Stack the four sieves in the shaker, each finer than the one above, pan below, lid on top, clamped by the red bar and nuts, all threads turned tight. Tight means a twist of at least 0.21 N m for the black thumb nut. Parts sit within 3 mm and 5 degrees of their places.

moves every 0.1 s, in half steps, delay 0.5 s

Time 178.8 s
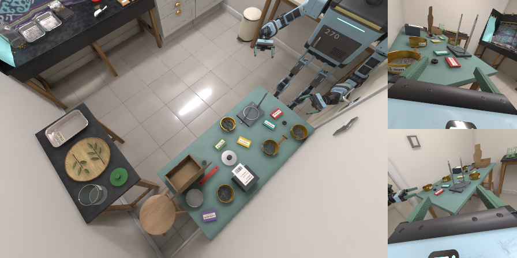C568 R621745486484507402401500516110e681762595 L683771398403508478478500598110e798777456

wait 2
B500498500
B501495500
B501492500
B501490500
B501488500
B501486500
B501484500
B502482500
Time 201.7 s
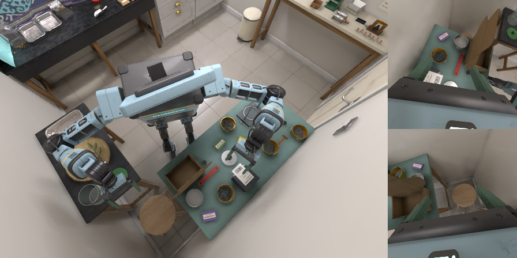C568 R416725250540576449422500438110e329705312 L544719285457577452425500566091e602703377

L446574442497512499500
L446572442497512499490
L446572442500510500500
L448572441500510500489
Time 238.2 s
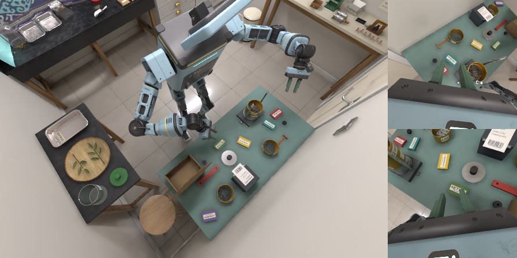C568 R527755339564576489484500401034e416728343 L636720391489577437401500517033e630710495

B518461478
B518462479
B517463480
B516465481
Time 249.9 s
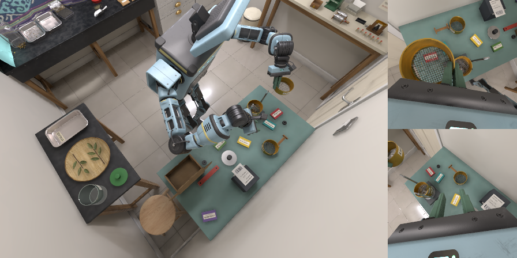C568 R575703334564576509514500401034e479706313 L613718400505586449400500490004e616710494

L428570515500522500500
L455594509500520500500
L479606505500518500500
L494604502500516500500
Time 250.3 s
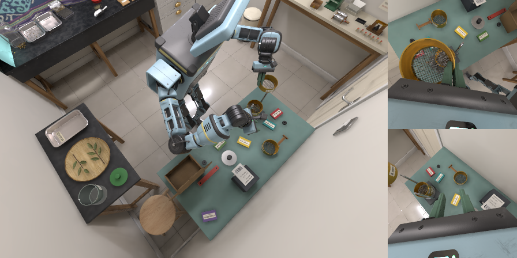C568 R575703334564576509514500401034e479706313 L589717405499586448400500502004e616710494

L498590501500512500500
L500568500500510500500
L500540500
L501518502500502500500
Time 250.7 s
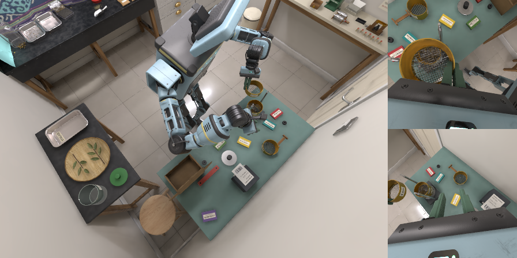C568 R575703334564576509514500401034e479707313 L576734407491586449402500517004e614719496

hold
L500500500
hold
hold
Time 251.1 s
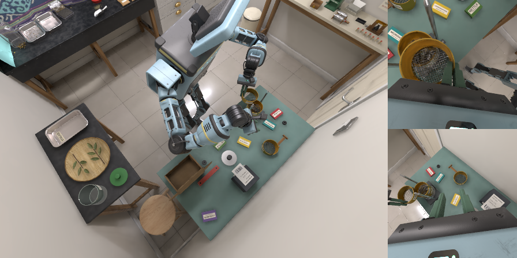C568 R575703334564576509514500401034e479706313 L575752408486586451404500526004e609729503

hold
L517500482
L532500462
L540500452
L540502452
L532510462
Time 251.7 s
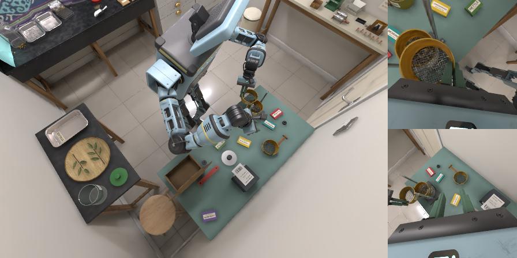C568 R575703334564576509514500401034e479706313 L575753408486586450404500527004e609730504

L522518475
L512522489
L502520496
hold
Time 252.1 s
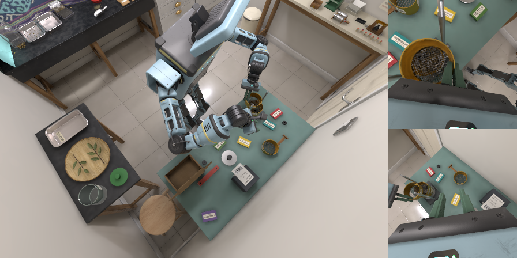C568 R575703334564577509514500401034e479706313 L582753399486586451404499527004e609730499

L498502501
hold
hold
L500500500
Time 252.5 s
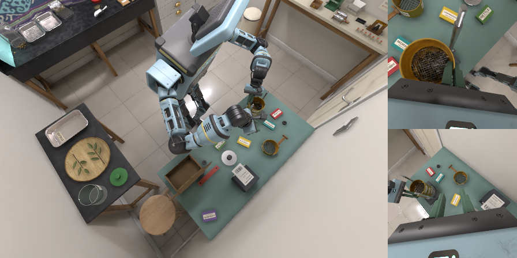C568 R575703334564576509514500401034e479706313 L586758395486586450404500527004e609731495

L502500499500500500524
hold
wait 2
R503504501 L499496503
R518530502500502500500 L502476511
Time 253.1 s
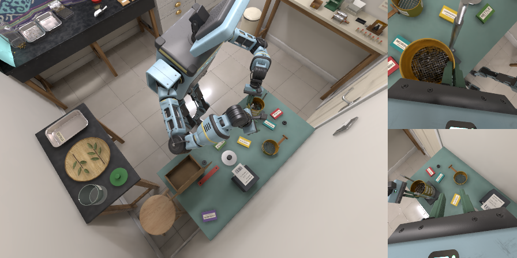C568 R575703334564576509514500401034e479706313 L586758395486586450404500527004e608732495

R536558507 L507452524
R546576510501504497500 L517436539500496500500e516460535
R550582510 L527432551497492499505
R550584510501504497500 L541446564496486501500
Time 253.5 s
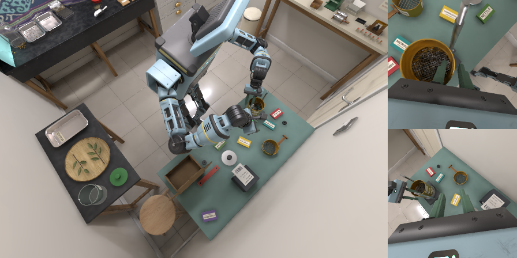C568 R575703334564576509514500401034e479706313 L586758395486586450404500527028e608732495

R552584509501504497500 L554464570494482502506
R553582510499504496500 L571476558491478501500
R550584510498504497497 L584480540490478499500
R549584508499504498500 L594488518491478501500
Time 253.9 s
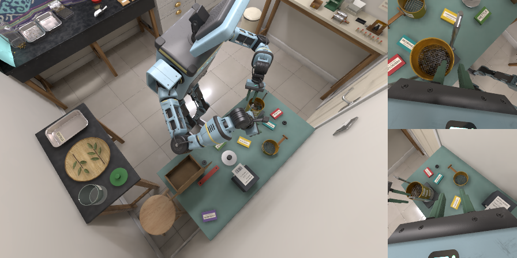C568 R581714335565576508512500401034e482712314 L588749400487586450403500526028e611726499

R551584507501504497500 L600492502491478501500
R552584509501504497500 L602498494493478500500
R550584510501504497500 L597498490493478500500
R550584510501504497500 L583498490493482500500
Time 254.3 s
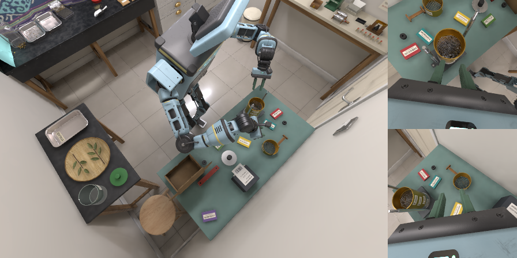C568 R593732337566575506509500400034e487721319 L599740413494583444401501512035e610720516

R549580508501504497500 L565498492494486499500
R544572509499504498500 L535500495
R536558507498504497500 L511500498
R522536504
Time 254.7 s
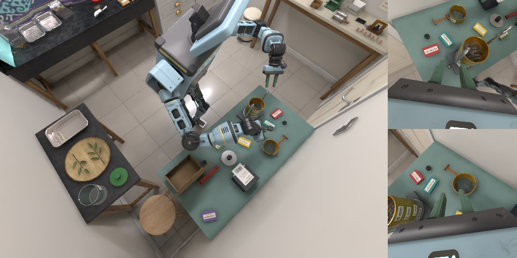C568 R604751339568574505506500400031e493729325 L621738415503579439400500496035e609718522

R510516501
hold
R500500500
hold
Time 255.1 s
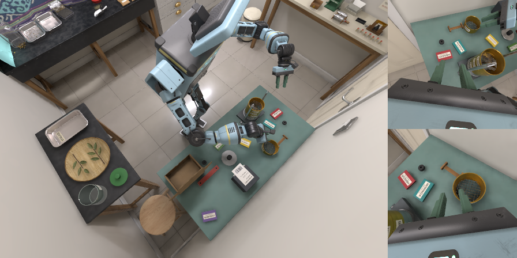C568 R615768341569573503504500400031e500735333 L635738414509577437401500486035e609719519

hold
hold
hold
R508518497
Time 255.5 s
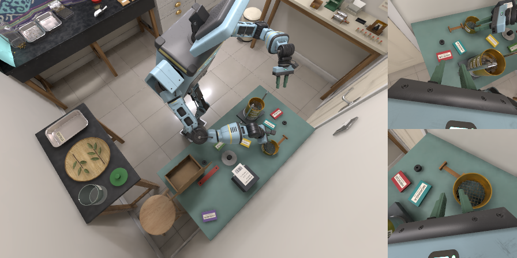C568 R618773341570572502503500400031e503737336 L635738414509577437401500486035e609719519

R517536496
R521542498
R522536500
R517534500
R514528500
R510516501
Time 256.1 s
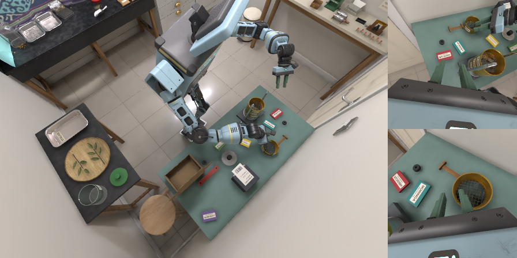C568 R619776341570572502503500400031e503737337 L635738414509577437401500486035e609719519

hold
hold
R499500498500500500469
R499500498
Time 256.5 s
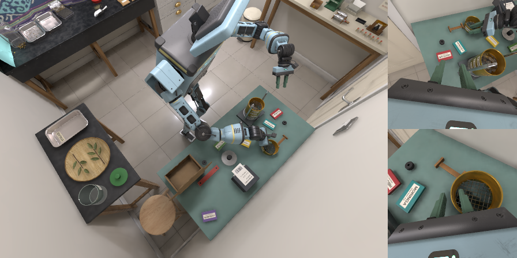C568 R623784341570572502503500400031e508738342 L635738414509577437401500486035e609719519

hold
hold
hold
hold
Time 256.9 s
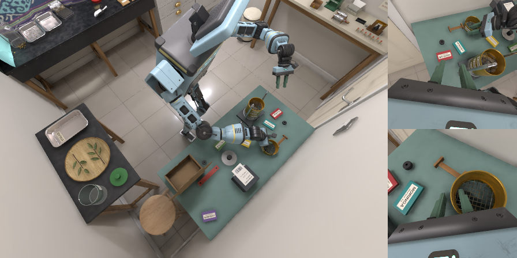C568 R624785341570572502503500400029e509738343 L635738414509577437401500486035e609719519

R501466502
R499430503
R497402507500500500500
R493396514
R492390520500498500500
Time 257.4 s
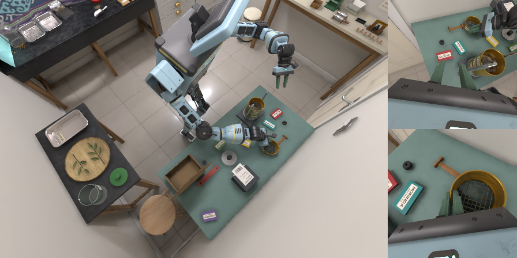C568 R624785341570572502503500400006e509738343 L635738414509577437401500486035e609719519

R490392521
R490392524500498500500
R490390524500498500500
R489392527
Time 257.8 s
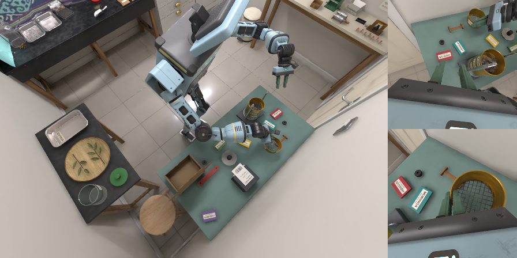C568 R623770342570572502503500400006e508734339 L635738414509577437401500486035e609719519

R485396534500498500500
R478410553500496500500
R469428569
R462454586500498500500
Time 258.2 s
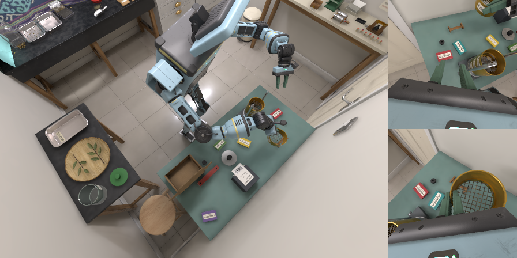C568 R621746347570572503504500400006e509726334 L635738414509577437401500486035e609719519

R457476597
R454492601501496502500
R454496601
R453500602
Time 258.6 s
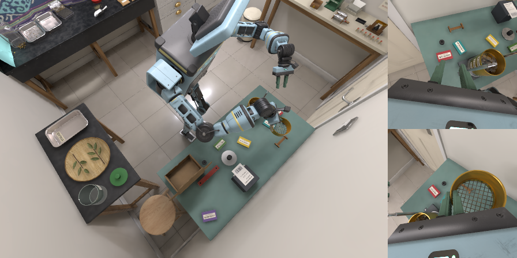C568 R617725356570572504506500400006e511717332 L635738414509577437401500486035e609719519

R454500603500498500500
R454500603
R453504602498498501500
R455518598498496501500
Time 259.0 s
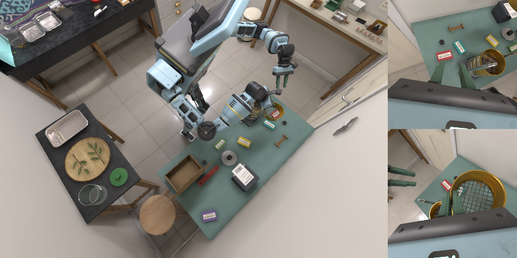C568 R607720377569572505507501400005e513717334 L635738414509577437401500486035e609719519

R459538590
R470568566
R481588539500498500500
R491584518
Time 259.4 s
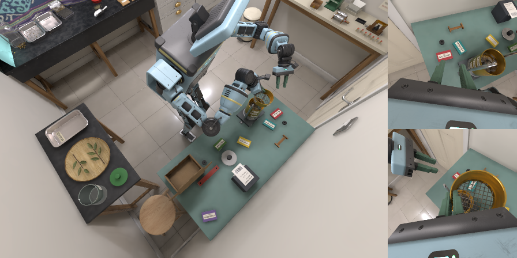C568 R597720400569572506508501400005e519718340 L635738414509577437401500486035e609719519

R496564505500498500500
R500538500500498500500
R500518500
hold
